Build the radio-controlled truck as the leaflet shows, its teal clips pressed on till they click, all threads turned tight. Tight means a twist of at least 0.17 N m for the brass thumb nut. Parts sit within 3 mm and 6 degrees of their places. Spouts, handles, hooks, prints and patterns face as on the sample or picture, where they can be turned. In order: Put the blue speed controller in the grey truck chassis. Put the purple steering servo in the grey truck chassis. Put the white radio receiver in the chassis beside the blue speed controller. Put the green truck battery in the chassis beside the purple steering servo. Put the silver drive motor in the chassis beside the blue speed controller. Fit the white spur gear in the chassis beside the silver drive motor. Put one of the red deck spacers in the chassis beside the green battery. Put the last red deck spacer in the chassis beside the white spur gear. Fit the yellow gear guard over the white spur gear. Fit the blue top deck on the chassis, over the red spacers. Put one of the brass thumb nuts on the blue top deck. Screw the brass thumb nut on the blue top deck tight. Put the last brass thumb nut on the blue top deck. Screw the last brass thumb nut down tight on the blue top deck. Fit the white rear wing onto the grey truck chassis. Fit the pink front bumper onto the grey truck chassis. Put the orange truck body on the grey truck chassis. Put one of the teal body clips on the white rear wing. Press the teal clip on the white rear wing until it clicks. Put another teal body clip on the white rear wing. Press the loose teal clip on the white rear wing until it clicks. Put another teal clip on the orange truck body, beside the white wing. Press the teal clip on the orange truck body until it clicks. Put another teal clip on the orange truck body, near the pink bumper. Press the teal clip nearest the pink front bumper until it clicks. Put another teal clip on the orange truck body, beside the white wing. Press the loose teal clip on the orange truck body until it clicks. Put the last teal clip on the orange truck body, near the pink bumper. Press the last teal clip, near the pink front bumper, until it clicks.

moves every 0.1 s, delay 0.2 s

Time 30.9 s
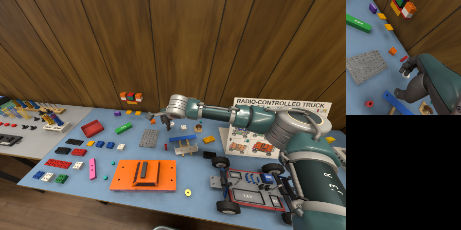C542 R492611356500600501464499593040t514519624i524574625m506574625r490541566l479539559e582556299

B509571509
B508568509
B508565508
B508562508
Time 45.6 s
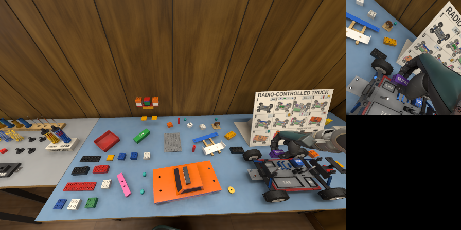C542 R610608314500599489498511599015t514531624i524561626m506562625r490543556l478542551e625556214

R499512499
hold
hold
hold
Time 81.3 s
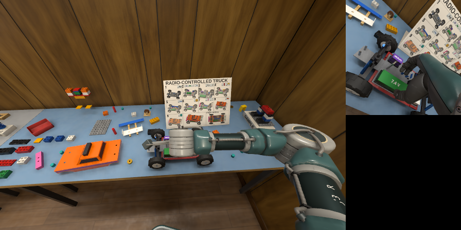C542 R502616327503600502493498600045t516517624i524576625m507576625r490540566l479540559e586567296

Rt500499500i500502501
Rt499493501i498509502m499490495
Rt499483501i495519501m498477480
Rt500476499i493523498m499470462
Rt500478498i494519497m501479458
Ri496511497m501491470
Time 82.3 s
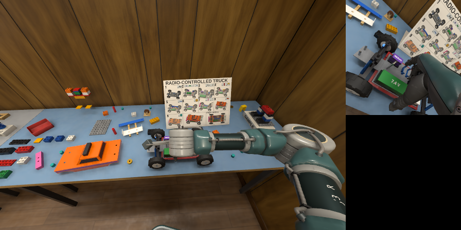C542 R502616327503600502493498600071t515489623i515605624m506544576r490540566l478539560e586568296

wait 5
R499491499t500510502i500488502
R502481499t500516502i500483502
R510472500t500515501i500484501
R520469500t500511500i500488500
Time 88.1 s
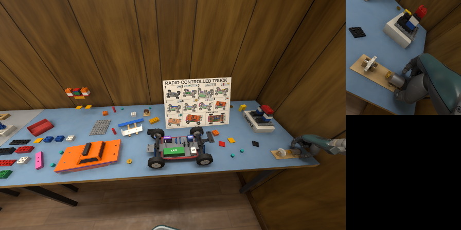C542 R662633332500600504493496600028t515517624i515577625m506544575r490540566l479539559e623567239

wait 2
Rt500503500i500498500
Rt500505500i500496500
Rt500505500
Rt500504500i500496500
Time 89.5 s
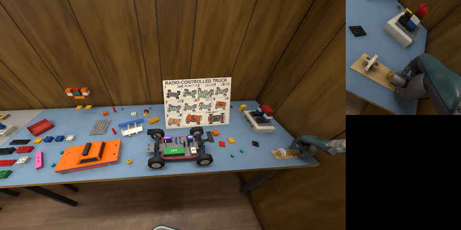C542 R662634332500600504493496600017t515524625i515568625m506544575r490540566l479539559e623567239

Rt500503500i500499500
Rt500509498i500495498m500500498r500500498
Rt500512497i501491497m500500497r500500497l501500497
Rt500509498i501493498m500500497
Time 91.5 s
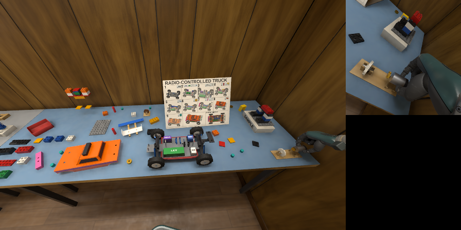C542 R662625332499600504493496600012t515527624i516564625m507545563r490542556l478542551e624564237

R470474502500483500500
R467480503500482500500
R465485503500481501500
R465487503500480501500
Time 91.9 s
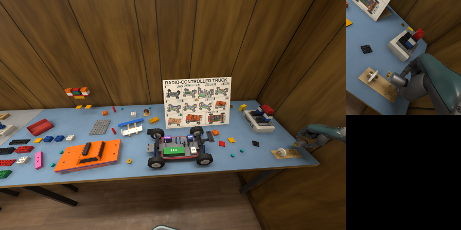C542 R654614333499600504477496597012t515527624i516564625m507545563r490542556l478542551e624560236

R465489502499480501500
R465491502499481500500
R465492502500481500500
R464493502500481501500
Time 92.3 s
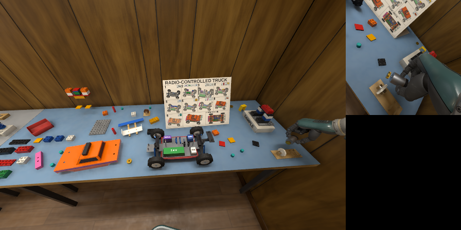C542 R640609334497600503451496587012t515527624i516564625m507545563r490542556l478542551e624560238

R465494502499481501500e497498514
R465495502499480501500
R465495502500480500500
R465495502500481500500
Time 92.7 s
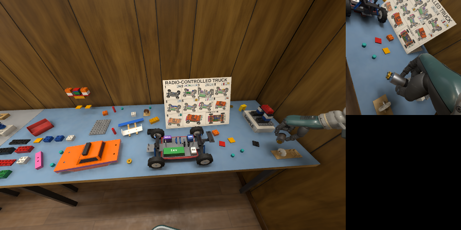C542 R626607335496600501429497570012t515527624i516564625m507545563r490542556l478542551e623560242

R465495502499481500500
R465495502499481501500
R465495502499481501500
R465495501500480500500
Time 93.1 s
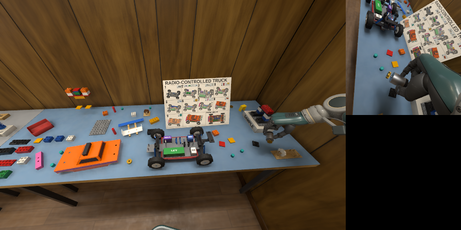C542 R612606337496600500412497548012t515527624i516564625m507545563r490542556l478542551e622561248

R465494501500480500500e492499522
R466494501499481500500e491498523
R465495502499481500500e490498523
R465496502499481500500t503519495r500501500e489500523
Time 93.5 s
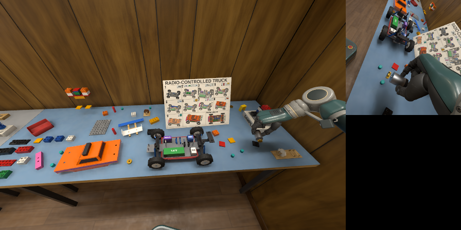C542 R598604337496600498402497521012t515527624i516564625m507545563r490542556l478542551e619562256

R465495502500481500500e488500524
R466495501500481500500e487501524
R466495501500480500500e486499523
R466495501499480500500
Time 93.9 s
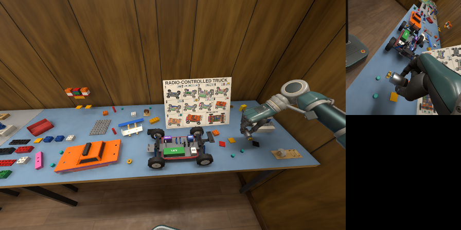C542 R584602338497600496400497493012t516527624i516564625m507545563r490543556l478542551e615561265

R465495501499481500500
R465495501499481500500
R466495501500481500500
R466495502500481500500
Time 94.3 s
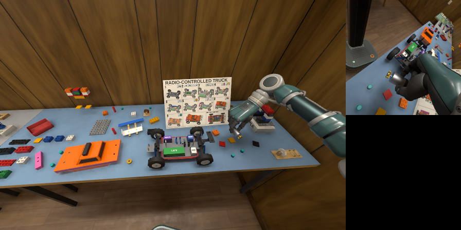C542 R570600339498600495406497465012t516527624i516564625m507545563r490543556l478542551e609560275

R466495502500481500500e477495525
R466495502500481500500
R466495501500481499500e474494524
R466496501499480499500e472489523
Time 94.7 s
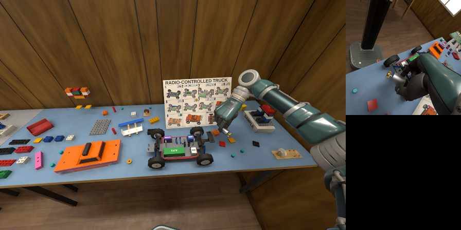C542 R556598340500600494419497441012t516527624i516564625m507545563r490543556l478542551e600559285

R465495501499480499500e471485523
R466495501500481500500
R466496501500481500500
R467498501500481500500
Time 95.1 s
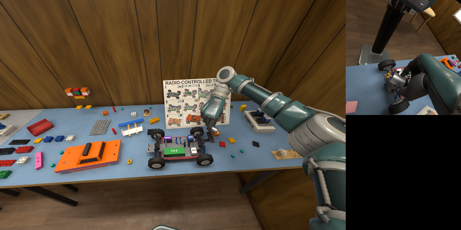C542 R543597341503600494439497421012t516527624i516564625m507545563r490543556l478542551e589555294

R466500502500481499500
R466502502500481499500
R466506501500480499500e461471513
R467509501500481500500e460476512
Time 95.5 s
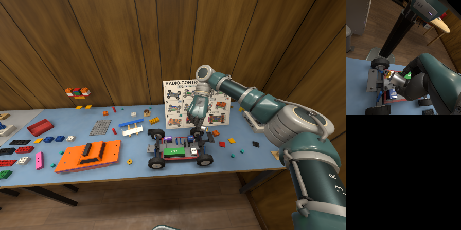C542 R529597342504600495463497407012t516527624i516564625m507545563r490543556l478542551e576555302

R468516502501482500500e460494511
R469526501500482500500e460509510
R476533501500486500500
R483536500500491500500
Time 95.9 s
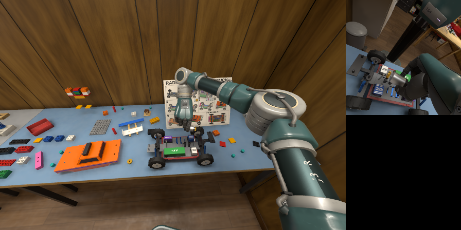C542 R516600343506600497490497401012t516527624i516564625m507545563r490543556l478542551e560547307

R492531500501495500500
R497522499
R500511498e499515500
hold
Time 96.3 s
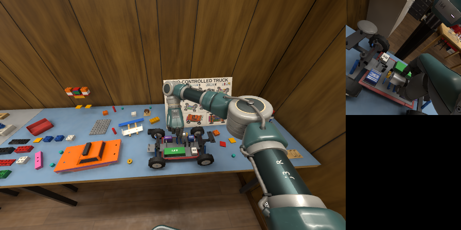C542 R509614343507600497506497400012t516527624i516564625m507545563r490543556l478542551e551554309

R500500499
hold
hold
R499500498
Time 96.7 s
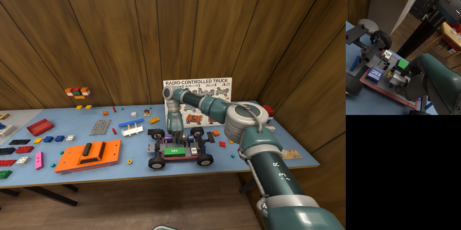C542 R509618343507600498506498400012t516527624i516564625m507545563r490543556l478542551e551558309

R500502497
R501505498
R501507499
R500507499
R499505499
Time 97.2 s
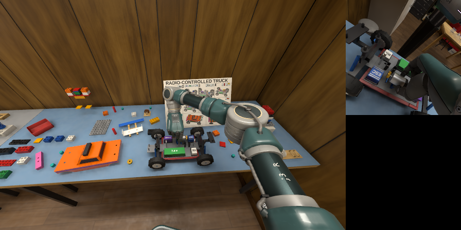C542 R509620343507600498506498400012t516527624i516564625m507545563r490543556l478542551e551559308

R498503499500499500500
R496502499
R497503498
R498504499
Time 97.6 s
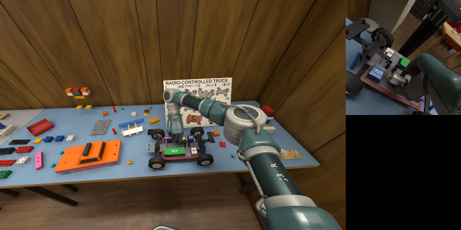C542 R509622343507600498507497400012t516527624i516564625m507545563r490543556l478542551e551561308

R500504499
R500504499
hold
Rt501519494i502484495
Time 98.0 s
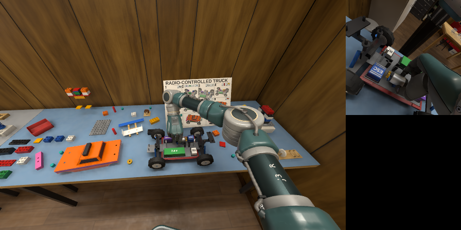C542 R508624343507600498507497400012t517527624i516564625m507545563r490543556l478542551e550562308

hold
hold
Rt501509498i501492498
Rt500499500i500499500
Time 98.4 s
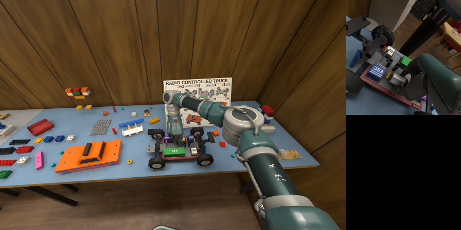C542 R509624343507600498507497400012t516527624i516564625m507545563r490543556l478542551e550562309

Ri500501500
Rt500498500i500501500
Rt500498500i500502500
Rt500497500i500502500
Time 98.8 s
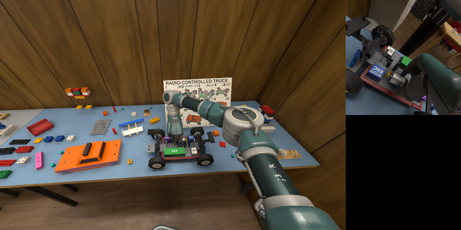C542 R509624343507600498507497400015t516526624i516566625m507545563r490543556l478542551e550562309

Rt500495500i500507500m500499504r500498503l500499503
Rt499496500i499508500m500498507r500497504
Ri499506500m500498508r500498507l501498506
Ri499501500m500500506l500499504
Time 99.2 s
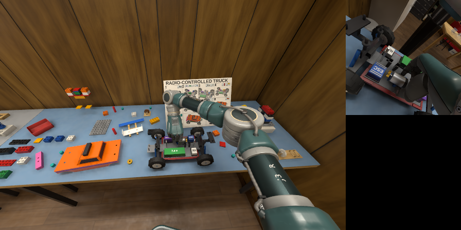C542 R509624343507600498507497400021t516522624i516571625m507544565r490542558l478541552e550562308

Ri500499500m500501504r500500504l500500503
Rm500501503r500500502l500500502
R500495499r500500502
R500487499r500500502
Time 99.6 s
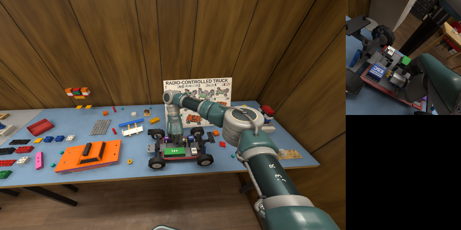C542 R509624343507600498507497400023t515520624i515574625m507543573r490540564l478540557e550562308

R499477499l500500501
R499469499
R500463499500501499500
R501459498500502500500l501499501
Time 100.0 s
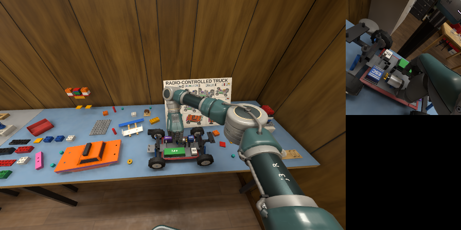C542 R509618343507600498507497400024t515520624i515574625m507544574r490540566l478540559e551560308

R505463498499506500500e505465497
R511473497499512500500
R516484497500517500500
R519491496500519501500
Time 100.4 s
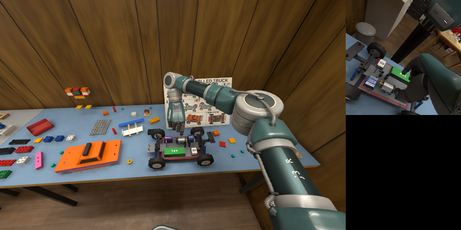C542 R510602343507600497501497400024t515520624i515574625m507544574r490540566l479539560e553549308

R519495496500520501500
R518497496500520501500
R518498496500520501500e530500490
R518498496500520501500e530499488
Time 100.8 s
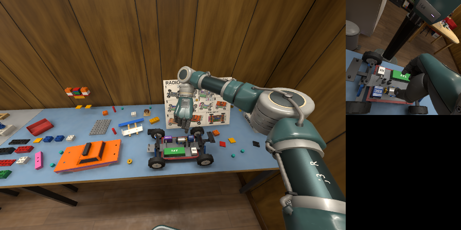C542 R518598342505600496473497404024t515520624i515574625m507544574r490540566l479539560e565546305

R518499496500520501500e530499486
R517500496500520501500
R517500496500520501500
R517501496501520501500
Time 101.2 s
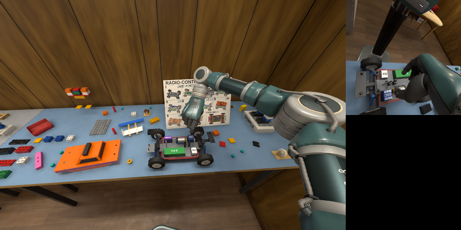C542 R526598340502600495447496415024t515520624i515574625m507544574r490540566l479539560e578545300

R518502496501520500500
R518501497500520500500e525500482
R517501497500520501500e524499481
R516501497501520501500
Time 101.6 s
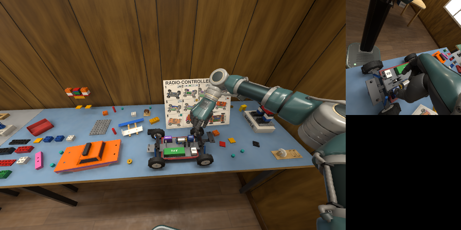C542 R533598339499600495425496434024t515520624i515574625m507544574r490540566l479539560e590546293

R517502497501520501500
R517502497501520500500
R517502497501520500500
R517502497501520500500e520498476
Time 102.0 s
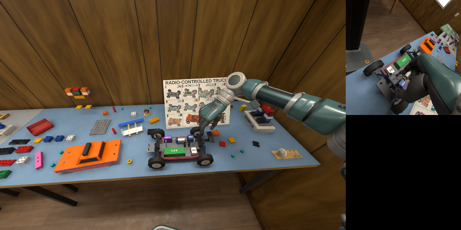C542 R541599339497600497409496459024t515520624i515574625m507544574r490540566l479539560e600546284

R518502497501520500500
R517503497501520500500
R517503498501519500500
R517503498501519500500
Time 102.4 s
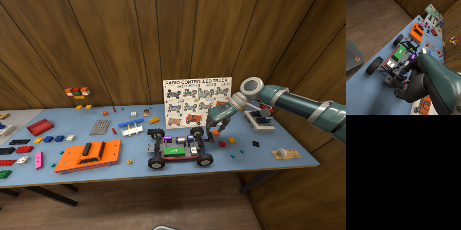C542 R549600338496600499401496487024t515520624i515574625m507544574r490540566l479539560e609546275

R517503497501520500500
R517503497501520500500e513499475
R517503498501520500500e511499477
R517503498501520500500e510499477
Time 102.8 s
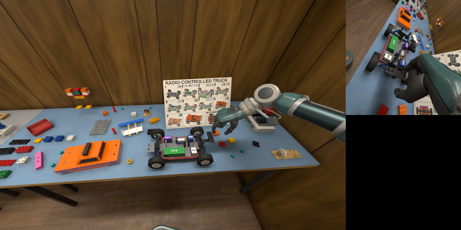C542 R556602338496600501401495515024t515520624i515574625m507544574r490540566l479539560e615547264

R518503498501520500500
R518503498501520500500
R517504498501520499500
R517504498501520499500
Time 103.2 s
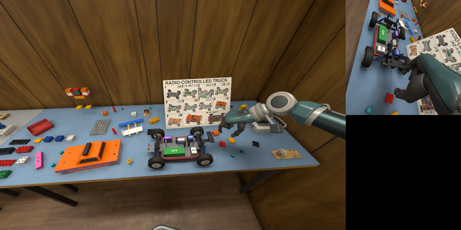C542 R564603337496600504410495543024t515520624i515574625m507544574r490540566l479539560e620546255

R517503498501520499500
R518503498501520499500
R518503498501520499500e504498482
R518504498501520499500e503498484
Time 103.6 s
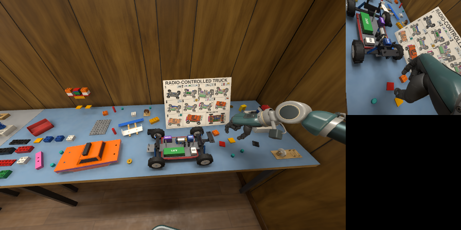C542 R572605337498600506426495567024t515520624i515574625m507544574r490540566l479539560e622547246

R517503498501519499500e503498484
R518503498501520499500
R518503499501520499500
R518504499500520499500
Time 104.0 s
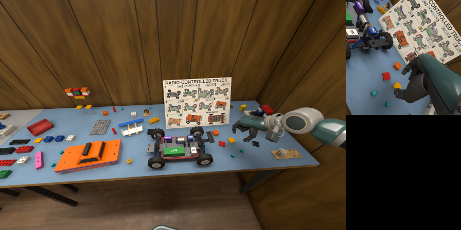C542 R580607337501600507447494585024t515520624i515574625m507544574r490540566l479539560e624546239

R518503498500520499500
R519503498501520499500
R519503498501520499500
R519504498500520499500
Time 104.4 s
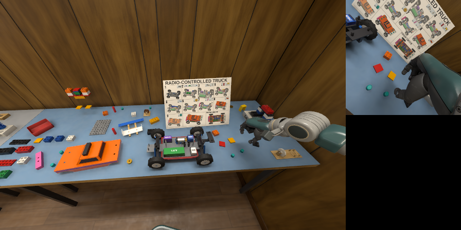C542 R589608336504600507474494596024t515520624i515574625m507544574r490540566l479539560e625547235

R518503498500521499500
R518503498500521499500
R519503498500520498500
R519503498500520498500
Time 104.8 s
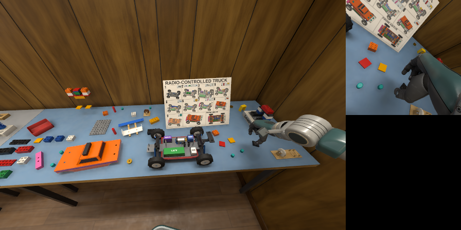C542 R597610336507600506503494600024t515520624i515574625m507544574r490540566l479539560e625548233

R519504498500520499500e499497505
R519504498500520499500
R515502499500516499500
hold
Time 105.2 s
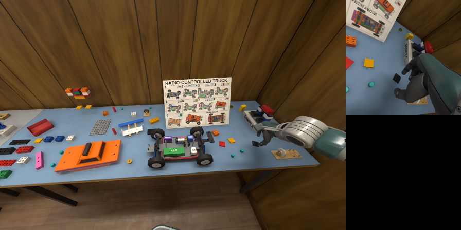C542 R606612335509600503531494595024t515520624i515574625m507544574r490540566l479539560e625548234

hold
R499499499
hold
R503500499500504499500
R511502498500512499500
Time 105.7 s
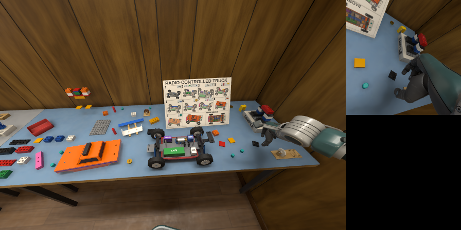C542 R609612335510599502541494591024t515520624i515574625m507544574r490540566l479539560e625548235

R517503498500518499500
R520504497499520499500
R520503497499520499500
R519503498499520499500
